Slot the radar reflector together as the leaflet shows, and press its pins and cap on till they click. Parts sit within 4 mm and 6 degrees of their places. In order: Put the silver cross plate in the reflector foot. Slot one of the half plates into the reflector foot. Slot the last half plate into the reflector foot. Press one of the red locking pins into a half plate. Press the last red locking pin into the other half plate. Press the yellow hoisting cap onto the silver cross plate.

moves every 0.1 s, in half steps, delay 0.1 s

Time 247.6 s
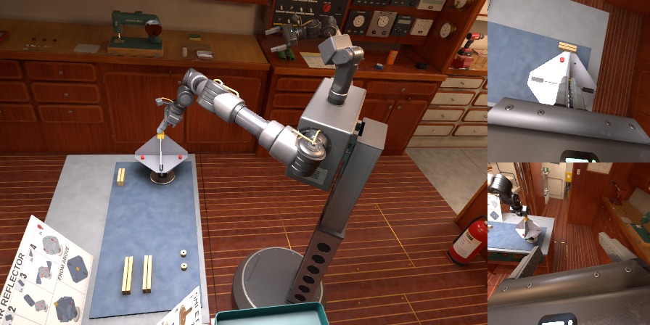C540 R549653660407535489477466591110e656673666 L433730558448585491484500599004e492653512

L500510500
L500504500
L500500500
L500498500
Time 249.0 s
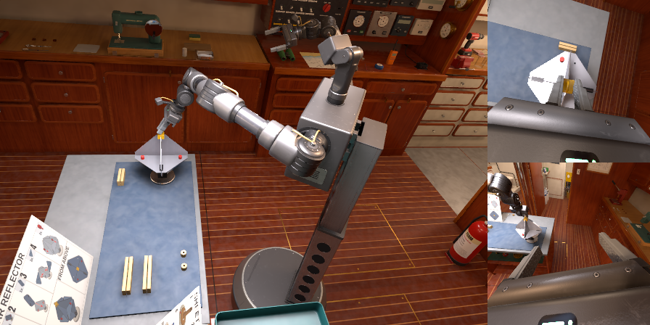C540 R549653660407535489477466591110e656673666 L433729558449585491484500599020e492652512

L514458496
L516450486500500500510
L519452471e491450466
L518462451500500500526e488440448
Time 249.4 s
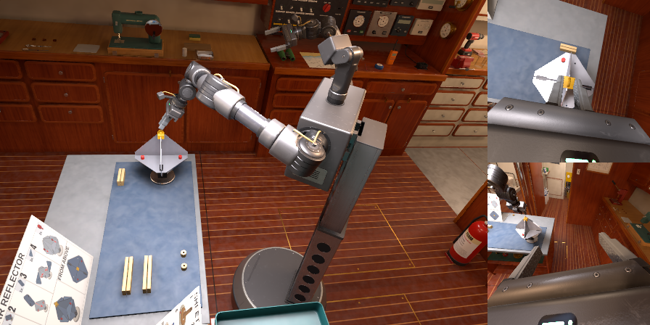C540 R549653661407535489477466591110e656673666 L436721556449585491484500599020e491646509

L516474430e484440433
L515484416500500500529e478450421
L515488408
L515492414500500498516
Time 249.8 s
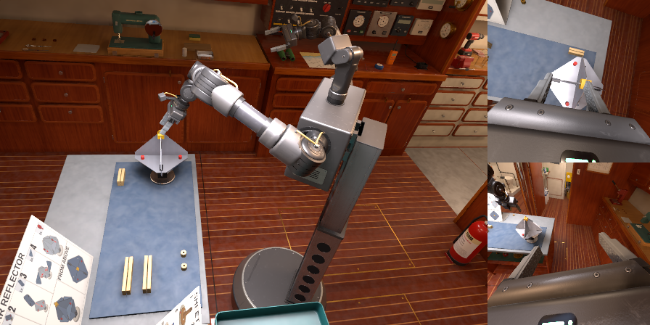C540 R549653660407535489477466591110e656672666 L439715540448585492484500599063e487633491

L512492424e492468436
L510494442498500500504e501466456
L507494462498500500500e503476472
L505496482
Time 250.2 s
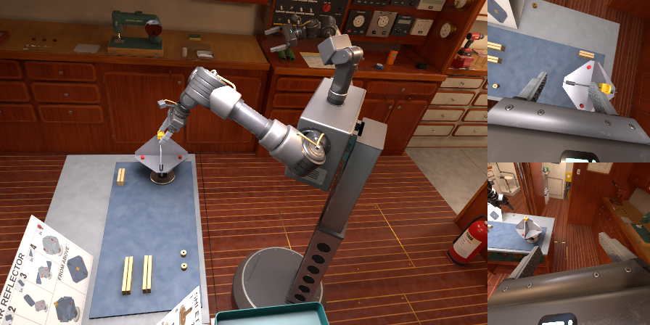C540 R549653660407535489477466591110e656673666 L441714528448585491484500599080e486628482

hold
hold
hold
hold
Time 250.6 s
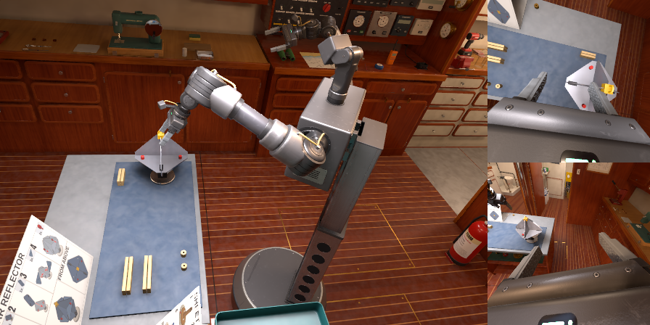C540 R549653660407535489477466591110e656673666 L442714527448585491484501599080e486627480

hold
hold
hold
hold
hold
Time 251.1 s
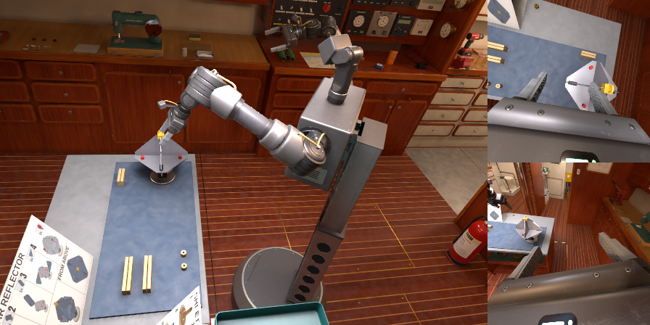C540 R549653660407535489477466591110e656673666 L442714527448585491484501599080e486627480

hold
hold
hold
hold
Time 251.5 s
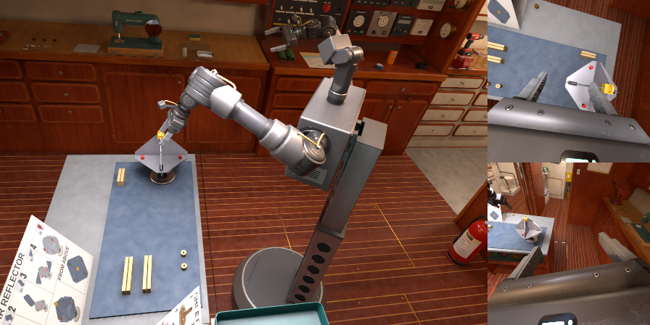C540 R549653660407535489477466591110e656673666 L442714527448585491484501599080e486627480

hold
hold
hold
hold
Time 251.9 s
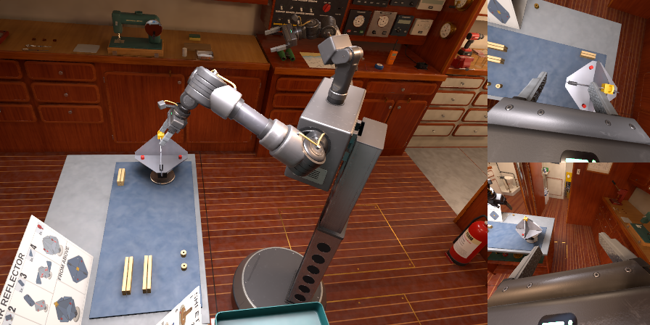C540 R549653660407535489477466591110e656673666 L442714527448585491484501599080e486627480

done
